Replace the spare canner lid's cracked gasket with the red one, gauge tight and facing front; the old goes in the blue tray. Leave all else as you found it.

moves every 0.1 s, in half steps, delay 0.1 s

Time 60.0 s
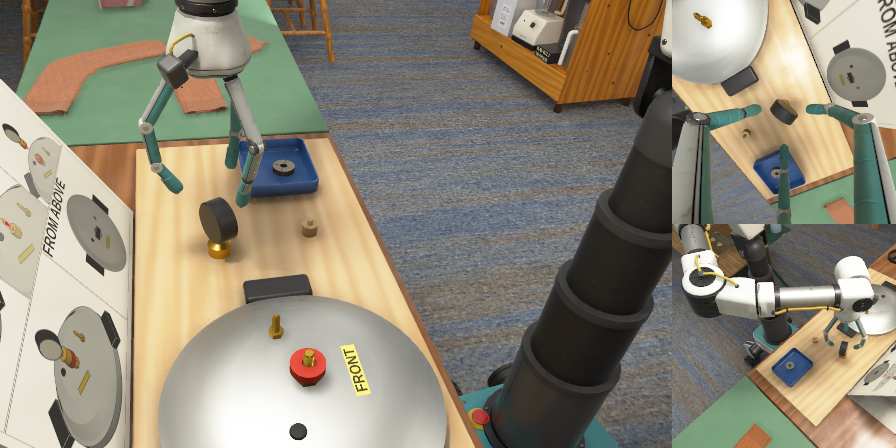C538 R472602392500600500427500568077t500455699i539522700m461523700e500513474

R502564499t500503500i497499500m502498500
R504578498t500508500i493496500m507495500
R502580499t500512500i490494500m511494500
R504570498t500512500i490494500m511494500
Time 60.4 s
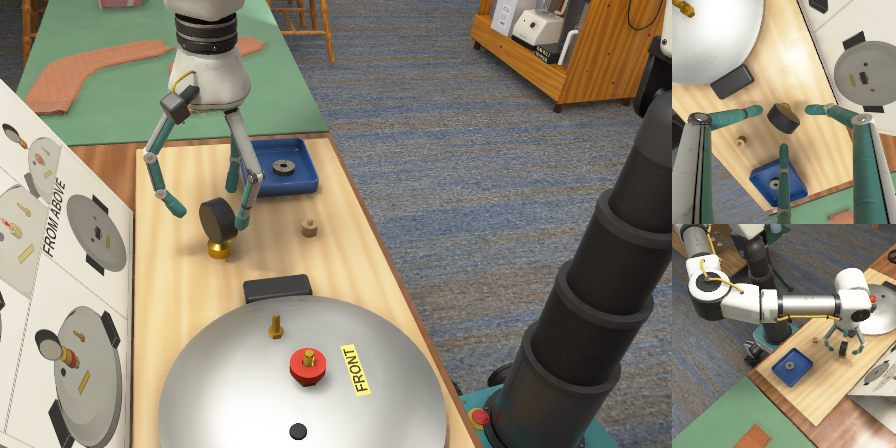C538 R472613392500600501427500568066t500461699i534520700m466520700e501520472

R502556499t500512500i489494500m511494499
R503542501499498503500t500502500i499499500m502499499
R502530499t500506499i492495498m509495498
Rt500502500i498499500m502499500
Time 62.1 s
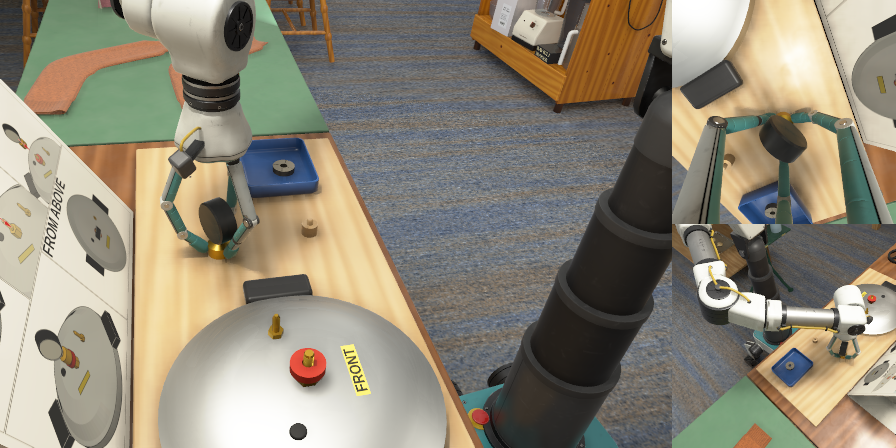C538 R472625392499600500426499568023t500481698i515509699m485508698e502524471

R502442499
R505422497
R508402493e493450513
R512390484
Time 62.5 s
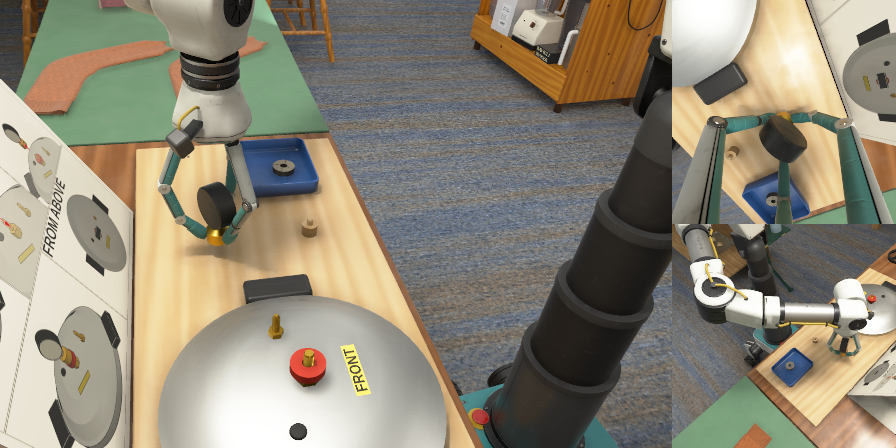C538 R472616392499600500426499568023t500481698i515509699m485508698e501518473

R523400462
R537420439
R549450411t500518494i476484489m524487490
R558472395502498499500
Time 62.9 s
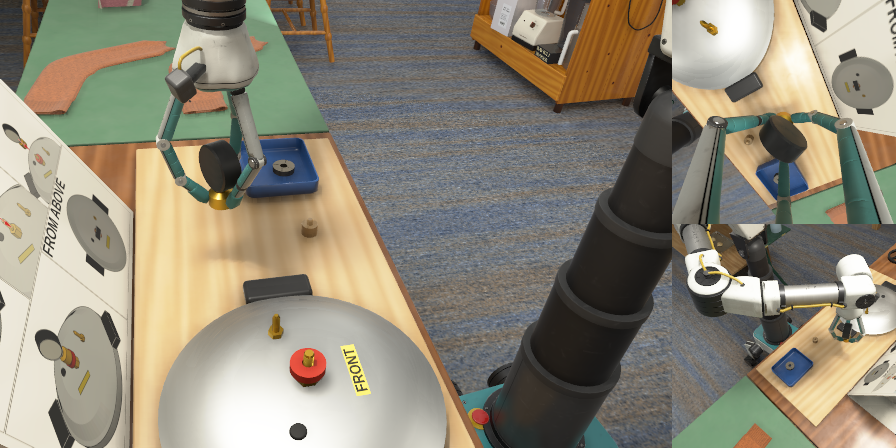C538 R475600385499600500426499568023t500481698i515509699m485508698e499512468

R564490385
R566496384500498500500
R566500384
R564500385498498501500
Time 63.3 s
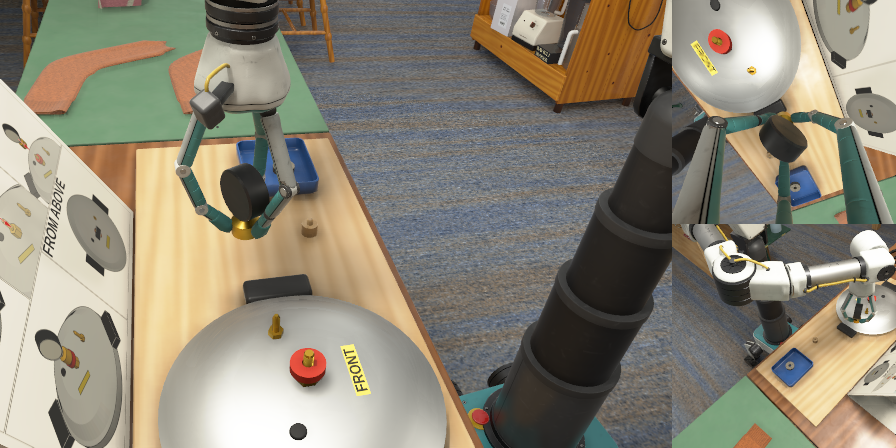C538 R486598366500600501426499567023t500481698i515509699m486509698e498513450

R564500385
R563502387
R559506396500498500500
R550510413
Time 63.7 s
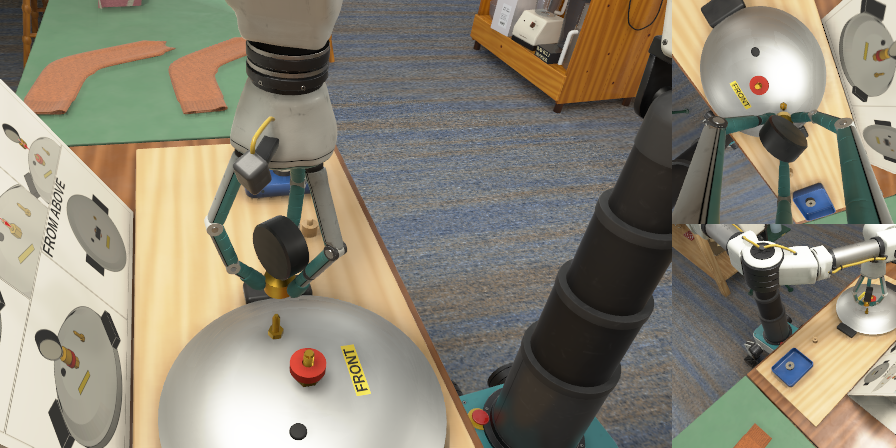C538 R497599346500600501425499566023t500481698i515509699m486509698e501514431

R535516439
R520522466
R509518488
R504508498498500501500
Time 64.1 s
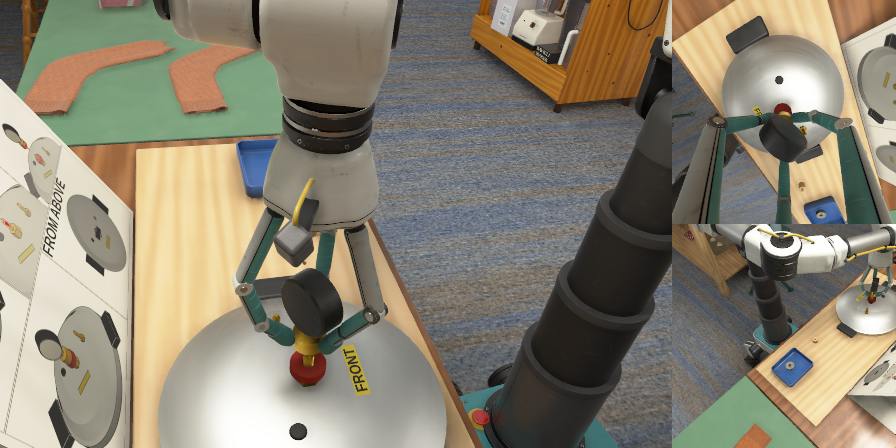C538 R502602336500600501425499566023t500481698i516509699m486509698e504516424

hold
hold
hold
R502498499
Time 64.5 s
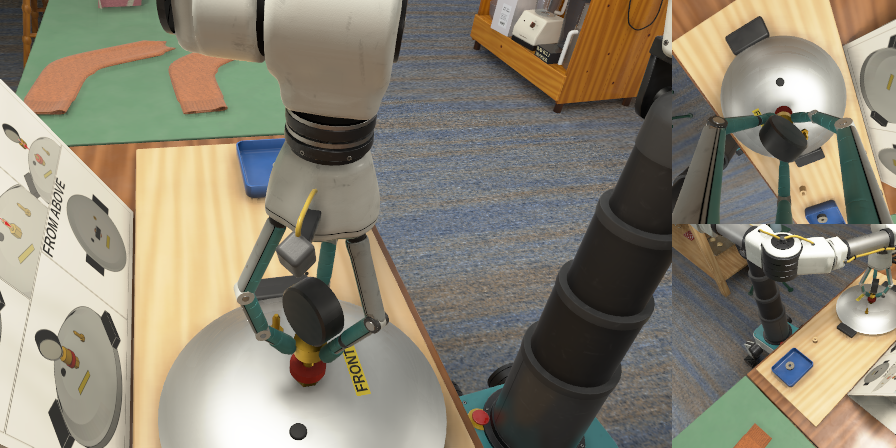C538 R502603336500600500424500566023t500481698i516509699m486509698e504517424

R502500499
R502502499
R504504498
R504504498
R504506498
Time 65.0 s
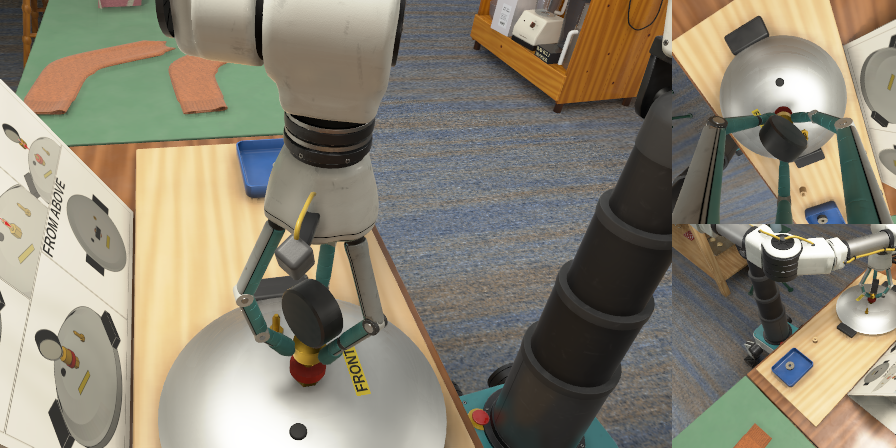C538 R502604336500600500425500566023t500481698i516509699m486509698e504517424

R503508501
R503510501
R502510499
R504508498
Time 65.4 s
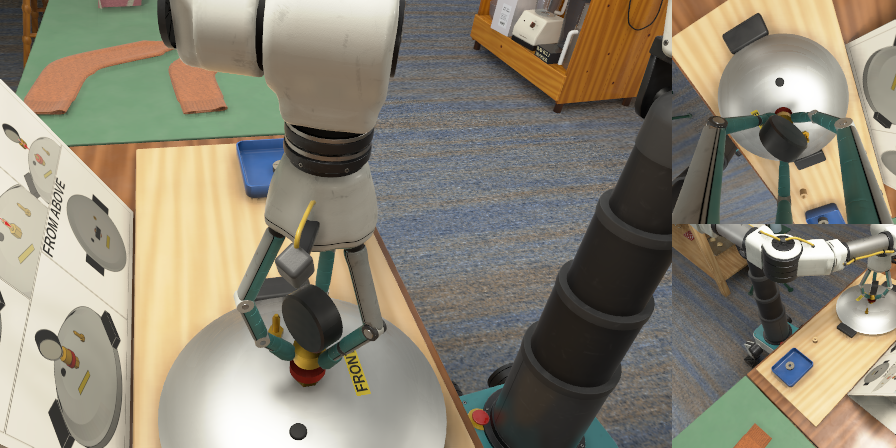C538 R502606336500600500425500566023t500481698i516509699m486509698e504518424

R504504498
hold
hold
R504502498500524500500
R504502498500550500500
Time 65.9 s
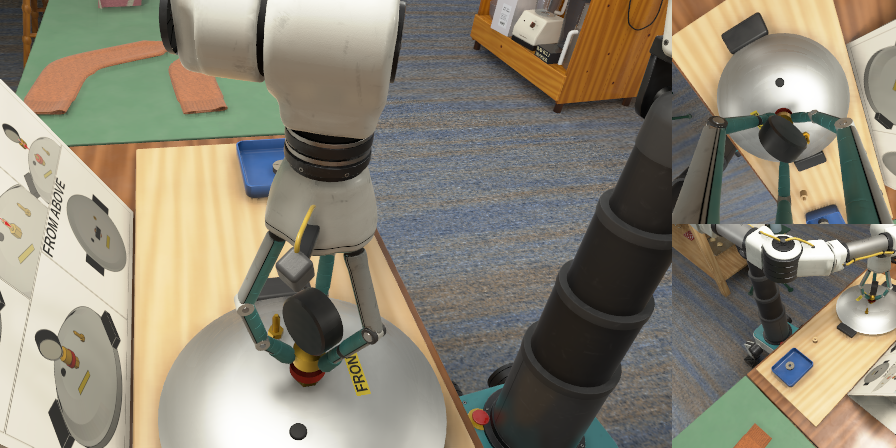C538 R502606336500600500425500566023t500481698i516509699m486509698e504518424

R504502498500582500500
R504502498500604500500m522485490
R504502498500620500500
R504502498500626500500
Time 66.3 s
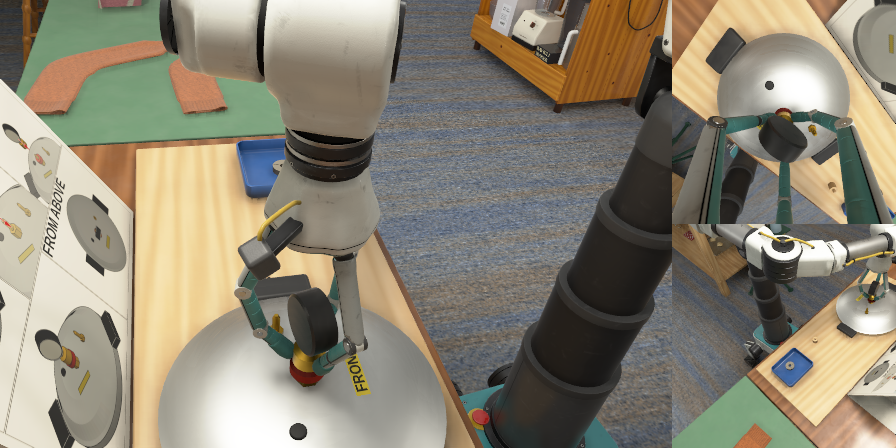C538 R502606336500600500464500593023t500481698i516508699m486509698e505519424

R504502498500628500500
R504500498500626500500
R504500498500626500500
R504500498500628500500i475486489
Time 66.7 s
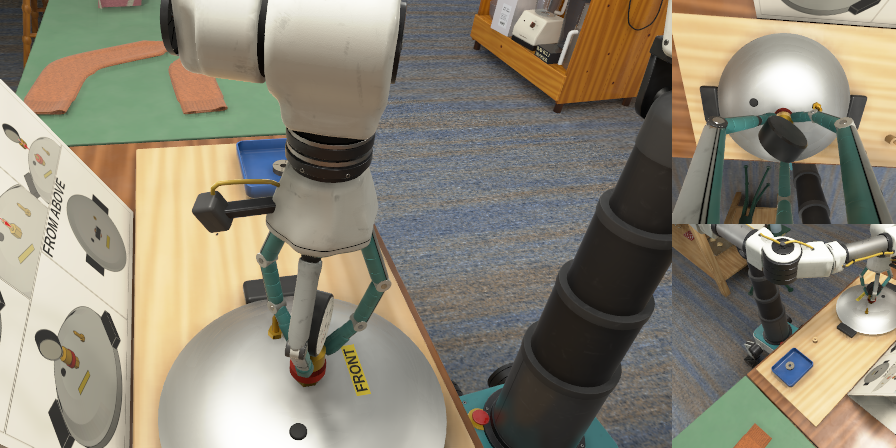C538 R503606336500600500537500593023t500481698i516508699m486509698e505521424

R501500497500628500500
R501500497500626500500
R501500497500626500500
R502500499500626500500
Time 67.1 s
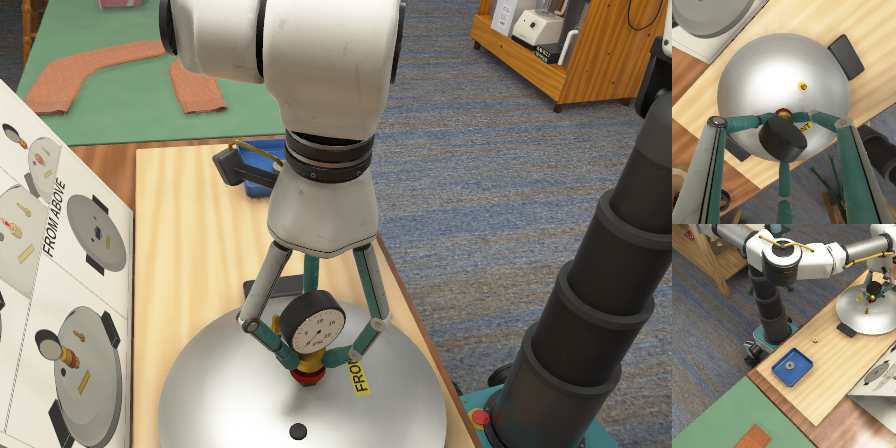C538 R503606336500600500591500541023t500481698i516509699m486509698e505522424

R502500499500626500500
R502500499501626502500
R502500499501626502500
R502500499500626500500
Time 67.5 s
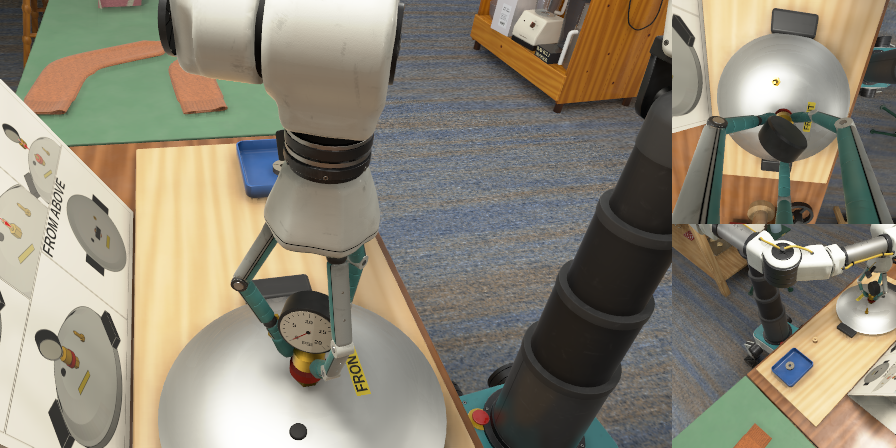C538 R503606335500600500595500468023t500481698i516509699m486509698e506524424

R502498499500626500500
R502500499500622500500t500513496i480489492m516488493
R502500499500600500500t500504499i493496498m506496498
R502500499500574500500t500499500i501500500m500501500
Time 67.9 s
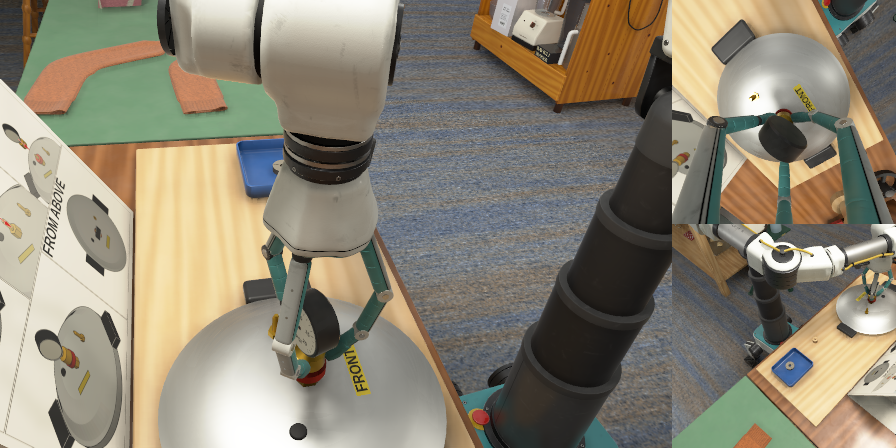C538 R502606335500600500548500412023t500480698i516509699m486509698e506526424

Rt500499500i501501500m499501500
R502500499500506500500t500499500i501501500m498500500
R504498498500454500500t500498500i501501500m498500500
R502496499500408500500
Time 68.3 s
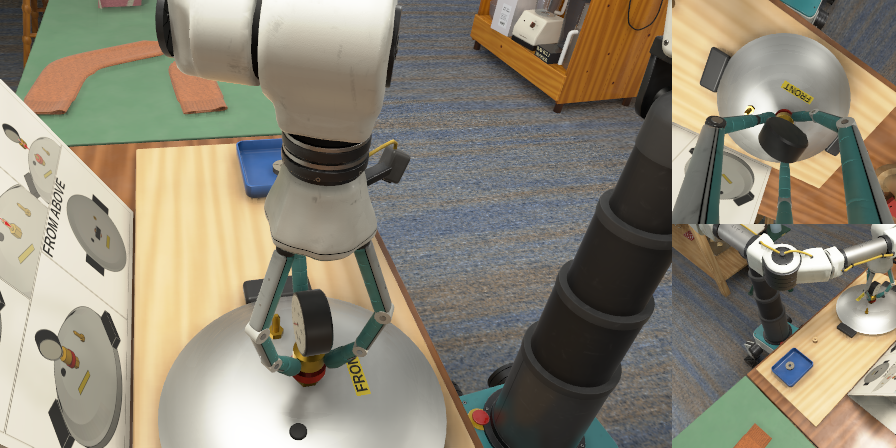C538 R502607335500600500529500404028t500478699i518510699m484510698e506526424

R502496499500376500500
R503498501500364500500t500501500
R504498500501362502500
R504498500500362500500i502501500m498501500
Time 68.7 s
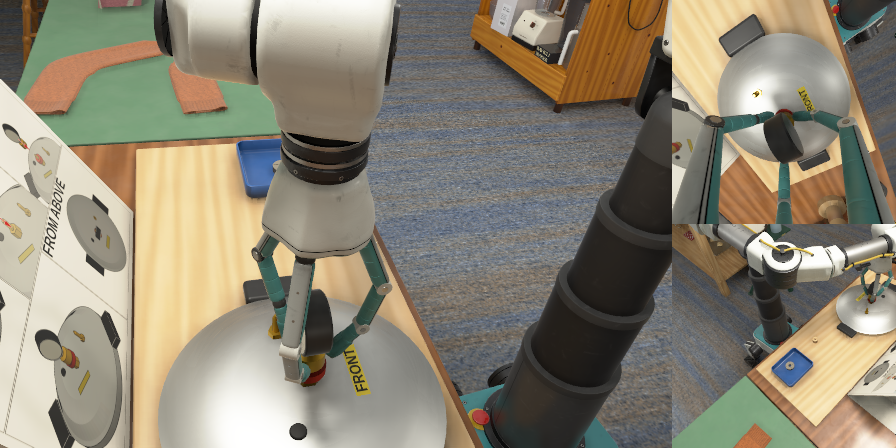C538 R502606336500600500585500447030t500478698i519511699m483510699e506524424

R504496498500362500500
R502498499500362500500t500499500
R502498499498362501500m498501500
R503498501500362500500t500498501i501501500m498501501
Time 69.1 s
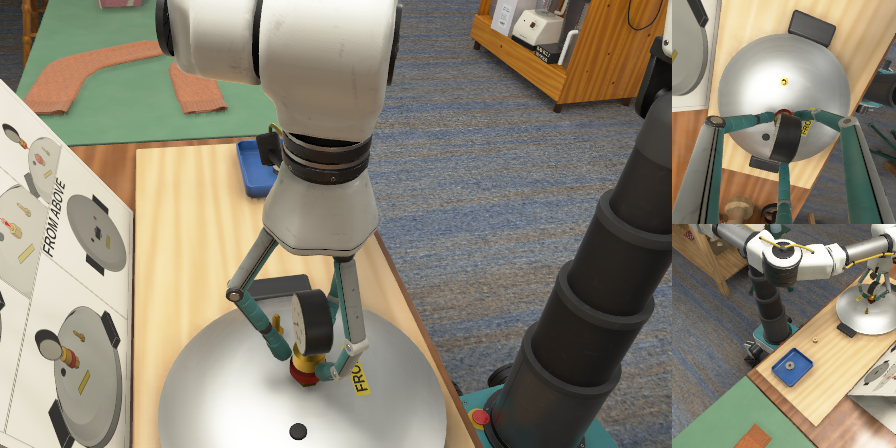C538 R502606335500600500596500526033t500477699i521512699m481511699e505522424

R504498500500362500500t500498501
R504498498500360500500
R504498498500360500500
R502498499500362500500
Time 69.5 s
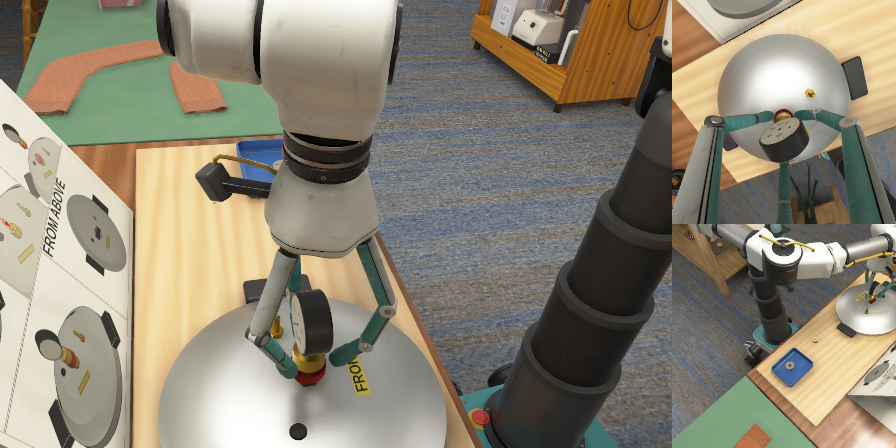C538 R502606335500600500545500589037t500475699i522512699m479513699e505520423

R502496499500362500500m499500500
R502498499500362500500
R503498501500362500500
R504498500500362500500
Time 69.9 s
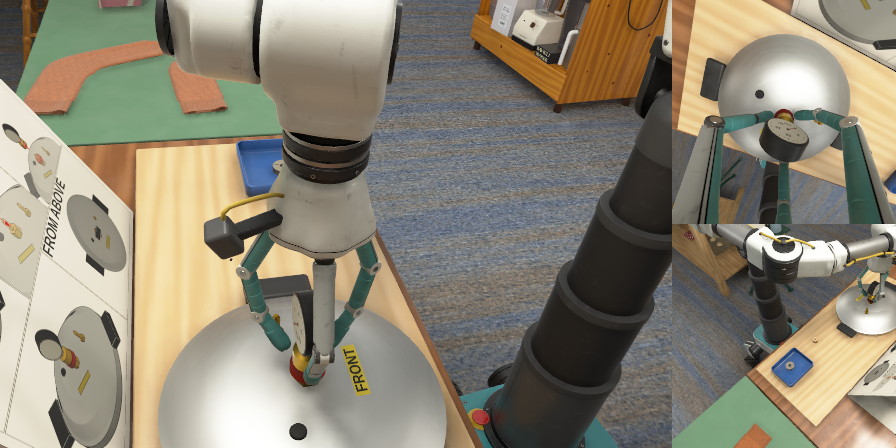C538 R502606336500600500465500594037t500475699i522512699m478512700e505519423

R504498500500362500500
R504498498500360500500
R502498499500360500500
R502496499500362500500
